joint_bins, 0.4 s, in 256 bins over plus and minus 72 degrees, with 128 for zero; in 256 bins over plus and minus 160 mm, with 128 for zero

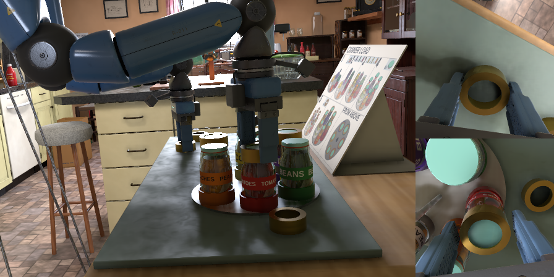R joints -7 21 84 0 -105 165, 556 -157 113, 0 0 -100, 37 -93 0, 68. L joints 16 -6 102 0 -96 0, 387 305 28, 0 0 -100, -27 96 0, 55. Torso joints 815. Base. Camera 511 -882 290, -5 98 -20, 100 4 -7

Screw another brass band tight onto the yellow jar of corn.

128 128 130 128 126 107 184 127 128 131 128 125 132 122 128 128 128 128
